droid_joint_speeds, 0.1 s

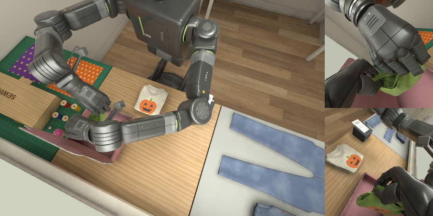R joints 104 15 -76 76 106 -86 -33, 503 14 236, 3 -21 -98, -10 97 -21, 3, tips 15 42 122, 22 60 125, 3 60 125, -13 55 122, -28 56 109. L joints 87 25 -56 71 101 -68 -44, 615 29 237, 17 -28 -94, -14 94 -31, 0, tips 17 -46 122, 16 -61 126, 4 -55 125, -12 -50 122, -27 -52 109. Torso joints 207. Base. Camera 565 353 779, -30 -21 -93, -54 84 -1

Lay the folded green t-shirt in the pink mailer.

[-0.11, 0.27, 0.03, -0.04, 0.03, -0.09, -0.41, 1.00, 0.000, 0.000, 0.000, 0.000, 0.000, 0.000, 0.000, 0.000, 0.000, 0.000, 0.000, 0.000, 0.000, 0.000, 0.000, 0.11, -0.24, -0.35, -0.17, -0.05, 0.41, 0.11, 1.00, 0.000, 0.000, 0.000, 0.000, 0.000, 0.000, 0.000, 0.000, 0.000, 0.000, 0.000, 0.000, 0.000, 0.000, 0.000, -0.002, 0.000, 0.000, 0.00]
